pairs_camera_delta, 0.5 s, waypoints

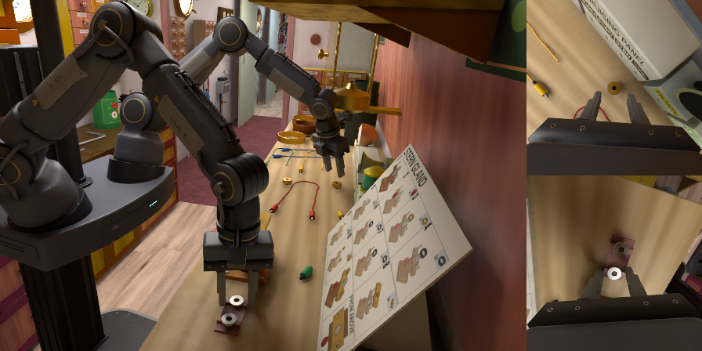R -46 211 609, -5 92 39, -99 0 -14, 39. L 222 -17 1088, 24 81 53, 53 34 -77, 45. Base. Camera 453, 4 -92 -38

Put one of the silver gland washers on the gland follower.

R: position x=+0 y=-6 z=-3 rotation rx=+0.0 ry=+0.0 rz=+0.0 grip=-21 | L: position x=+0 y=+0 z=+0 | base forward=+0 left=+0 turn_left=+0.0
